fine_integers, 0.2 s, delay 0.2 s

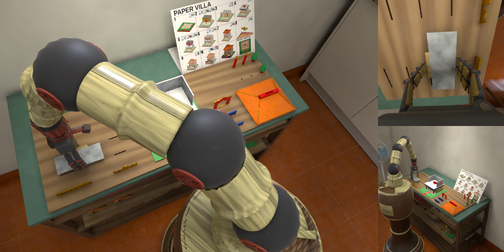R 635 143 55, -2 2 -100, -90 44 2, 82. Base. Camera 121 173 984, 27 -39 -88, -76 -65 6
63504,14320,5482,16666,-26602,-390,8243,0,0,0

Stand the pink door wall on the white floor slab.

59431,20471,8385,15956,-25071,-3748,7885,18,10,0
